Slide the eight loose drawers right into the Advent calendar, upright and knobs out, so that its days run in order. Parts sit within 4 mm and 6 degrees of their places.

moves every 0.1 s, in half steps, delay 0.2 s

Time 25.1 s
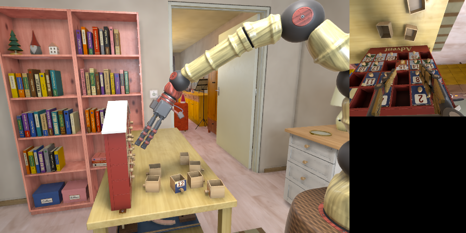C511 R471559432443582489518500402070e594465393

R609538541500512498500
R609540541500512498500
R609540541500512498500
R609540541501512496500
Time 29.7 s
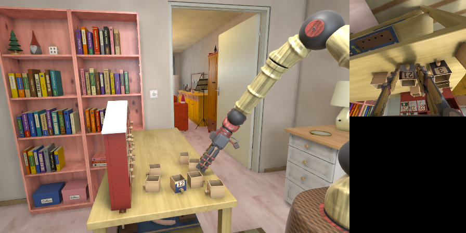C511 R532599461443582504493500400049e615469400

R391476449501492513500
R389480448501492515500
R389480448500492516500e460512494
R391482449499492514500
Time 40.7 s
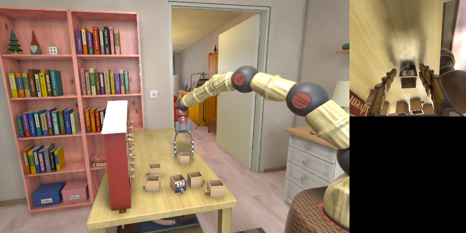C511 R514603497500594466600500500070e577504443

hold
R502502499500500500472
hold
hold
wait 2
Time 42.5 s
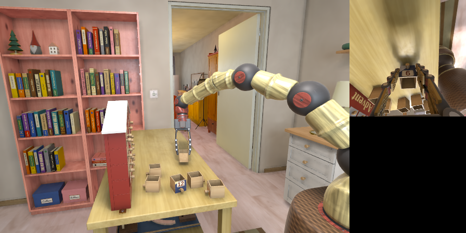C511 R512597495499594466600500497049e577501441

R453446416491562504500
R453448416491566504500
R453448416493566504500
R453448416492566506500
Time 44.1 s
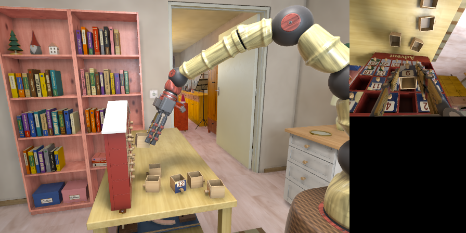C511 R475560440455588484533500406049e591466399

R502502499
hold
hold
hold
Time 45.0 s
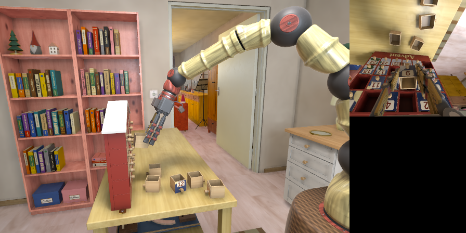C511 R473560440455588484533500406049e590467399

R489502495
R490502498
R492504498
R495506503
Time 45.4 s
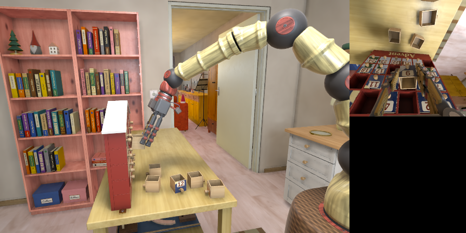C511 R470561439455588484533500406049e588468399

R497508505
R496502501501504496500
R493498496504512491500
R485496492505516489500
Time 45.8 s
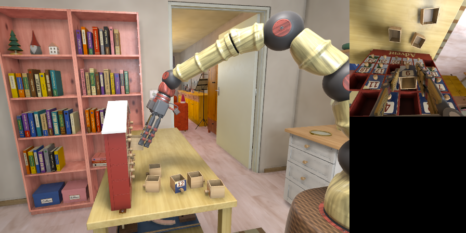C511 R469562439455588483534499406049e586469400

R482492491505516489500
R480492491505514489500
R480492491502512490500
R482494491504510493500
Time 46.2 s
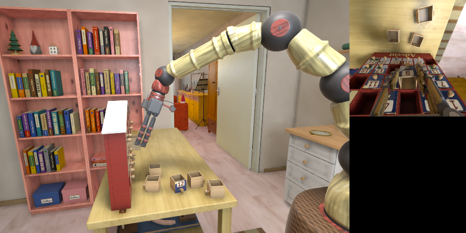C511 R465561437462592490525499403049e582470399

R487496495503508495500
R493496496
hold
hold
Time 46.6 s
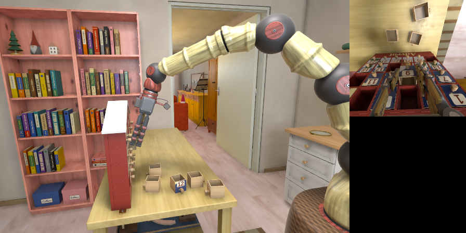C511 R462560436467594493518499402049e578472397

hold
R502498499500502500521
hold
hold
hold
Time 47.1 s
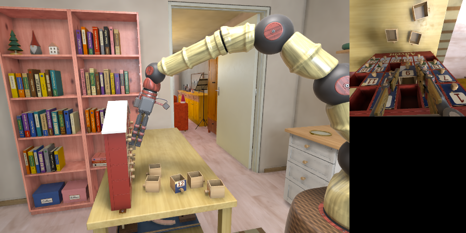C511 R461560435467594493518499402049e577472397

R504500499
hold
hold
hold
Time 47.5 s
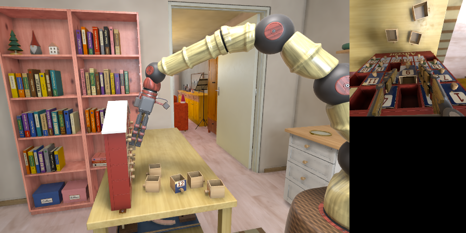C511 R461559436467594493518499402070e578472397

R506500499
R514500501
R528502503501500504500
R540504504499500512500
R540500512497500520500
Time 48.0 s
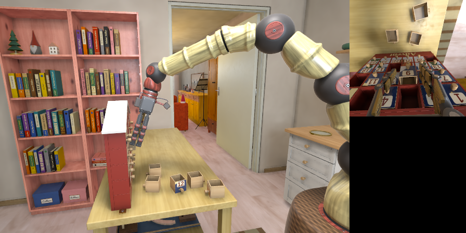C511 R462560436467594493518499402070e579471397

R531498524494498525500
R511498531493498527500
R491498535496500526500
R474496522498500518500
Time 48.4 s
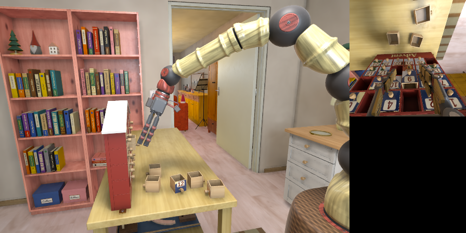C511 R470559439455589491518500402070e588467397

R464498506
R462498495
R469498492
R480500491
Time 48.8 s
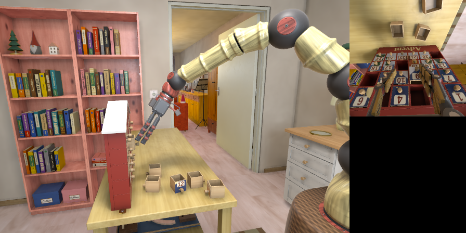C511 R465559444444582489519499402070e588468400

R489498495
R495500497
hold
hold
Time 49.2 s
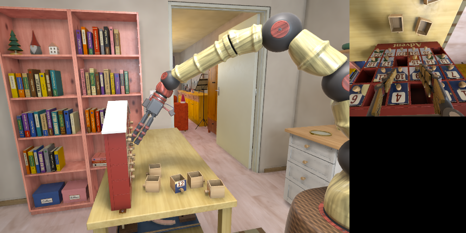C511 R460559443444582489519499402070e585470401

hold
R512498501
R531498501
R566506500501502494500
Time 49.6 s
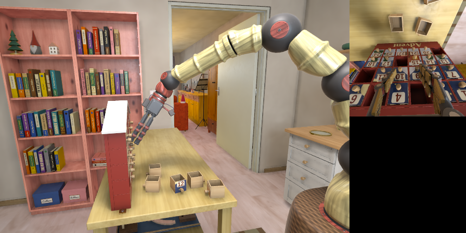C511 R459559443444582488519499402070e584470401

R596518493504500483500
R611532484510498461500
R614544479512498443500
R613550476515498432500
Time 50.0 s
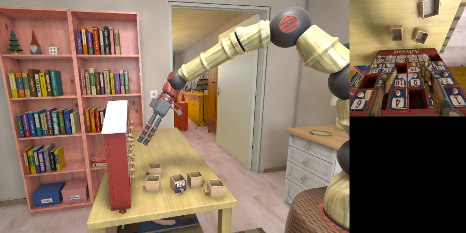C511 R471560443448585490519500402070e591466398

R615552475515498430500
R617550475515498432500
R617550475514498435500
R602548480511498453500
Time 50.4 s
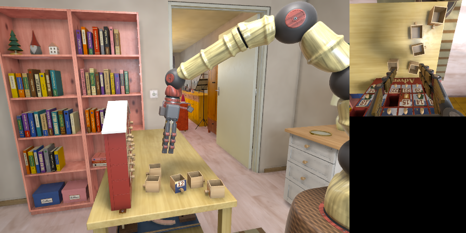C511 R495570438490599498521500402070e590465394

R580546483507500473500
R555538487
R529530493499500494500
R513520497
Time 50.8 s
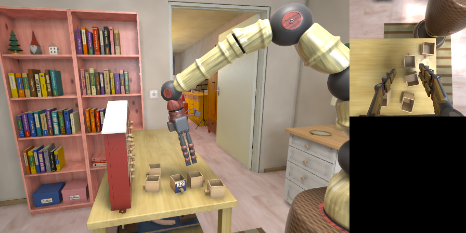C511 R516581434523597506522501402070e586467392

R504512499
hold
R502500499
hold
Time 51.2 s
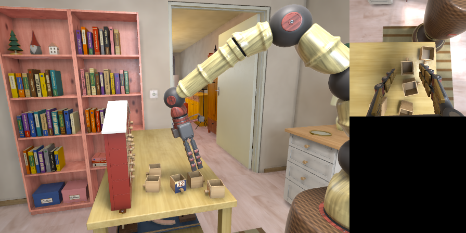C511 R520585433526596505522500402070e586468392

hold
R502508499
R502516500
R504528501501500502500
R506538501
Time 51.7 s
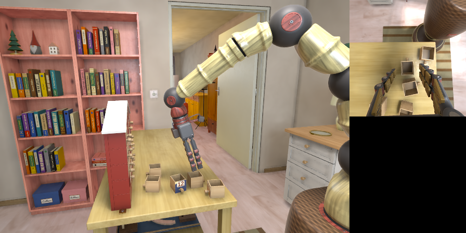C511 R520586433526596505522500402070e585468393

R508544500
R508546500
R508538500
R508532500
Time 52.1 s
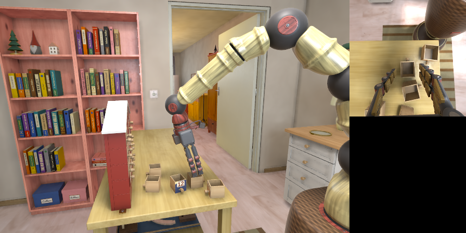C511 R521593433525597506522500402070e584470394

R507522498
R504514499
hold
hold
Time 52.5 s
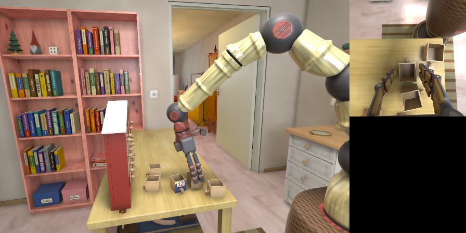C511 R522600434525597506522500402070e581472395

hold
hold
R502500499500500500472
hold
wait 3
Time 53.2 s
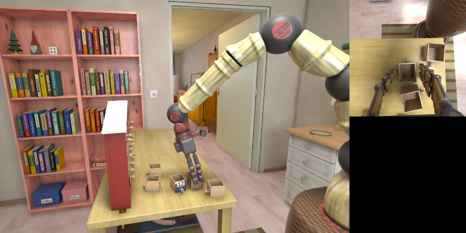C511 R522601434525597506522500402070e581472395

hold
hold
hold
R502498499
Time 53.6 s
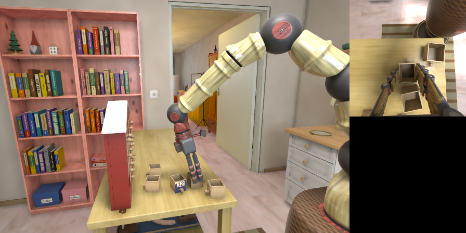C511 R522601434525597506522500402049e581472395

R502486500
R501474506500496500504
R498474524500478500500
R497484538498460500500
